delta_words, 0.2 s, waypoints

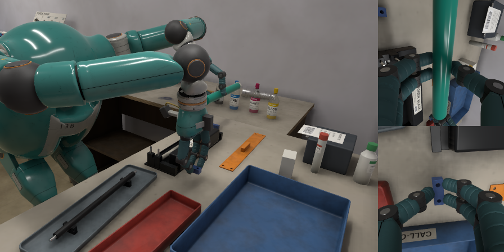R 28 328 556, 8 99 10, 52 -13 85, 9, tips 0 -16 145, 12 9 146, -12 9 146. L 103 240 830, 60 72 -35, 62 -69 -38, 16, tips 0 18 145, 12 -15 146, -12 -15 145. Camera 379, 2 39 92, 100 -5 0

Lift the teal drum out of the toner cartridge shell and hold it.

R right 6 down 23 near 4 tipaway 0 close 9t500514494i500489495m500487495 L right 22 up 10 away 24 tipnear 1 tipright 1 close 15t500481492i500516493m500515494
